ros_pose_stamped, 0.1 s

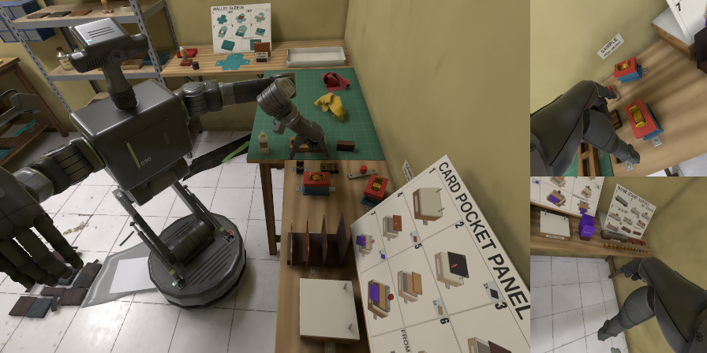R 455 -300 374, 0 0 -100, 100 0 0, 96, tips 15 -12 123, 21 106 124, 4 106 125, -13 107 122, -28 104 102. L 498 312 153, 1 1 -100, -79 -61 -1, 71, tips 15 12 123, 15 -104 124, 6 -44 74, -10 -40 66, -22 -39 59. Base. Camera 854 -226 710, -51 49 -71, 73 67 -7
right_pose: {position: {x: 0.4551, y: -0.2998, z: 0.3743}, orientation: {x: -0.707, y: -0.707, z: 0.001, w: 0.002}}
right_gripper: {position: 0.0960}
right_thumb: {thumb_x: 0.0150, thumb_y: -0.0120, thumb_z: 0.1231}
right_index: {index_x: 0.0211, index_y: 0.1056, index_z: 0.1242}
right_middle: {middle_x: 0.0040, middle_y: 0.1063, middle_z: 0.1253}
right_ring: {ring_x: -0.0125, ring_y: 0.1067, ring_z: 0.1216}
right_little: {little_x: -0.0281, little_y: 0.1044, little_z: 0.1022}
left_pose: {position: {x: 0.4982, y: 0.3118, z: 0.1532}, orientation: {x: -0.898, y: 0.440, z: -0.001, w: 0.007}}
left_gripper: {position: 0.0712}
left_thumb: {thumb_x: 0.0153, thumb_y: 0.0123, thumb_z: 0.1230}
left_index: {index_x: 0.0153, index_y: -0.1042, index_z: 0.1242}
left_middle: {middle_x: 0.0059, middle_y: -0.0436, middle_z: 0.0739}
left_ring: {ring_x: -0.0100, ring_y: -0.0405, ring_z: 0.0657}
left_little: {little_x: -0.0217, little_y: -0.0391, little_z: 0.0594}
base: {forward: 0.0000, left: 0.0000, turn_left: 0.000}

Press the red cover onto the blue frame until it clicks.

finished: true
